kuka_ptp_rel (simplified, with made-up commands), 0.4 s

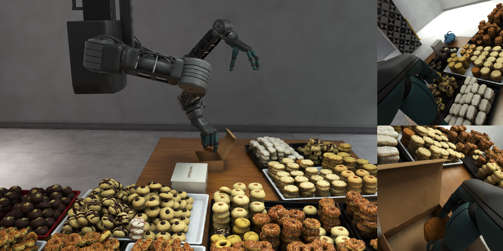R joints 80 12 -116 105 52 -98 157, 426 -36 845, 8 6 -100, 60 -80 0, 27, tips 15 17 124, 15 74 125, 6 45 66, -10 42 59. L joints 51 32 -23 102 61 -89 6, 589 172 1151, 3 -17 -99, -82 55 -12, 96, tips 15 12 123, 21 -106 124, 4 -106 125, -13 -107 122. Torso joints 381. Base. Camera 315 -1580 1377, 1 96 -27, 100 -2 -1

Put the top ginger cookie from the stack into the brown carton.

R: PTP_REL {A1 -0.85, A2 -0.41, A3 -0.55, A4 -0.98, A5 -0.70, A6 0.60, A7 0.15}
R: GRIP(12.0)
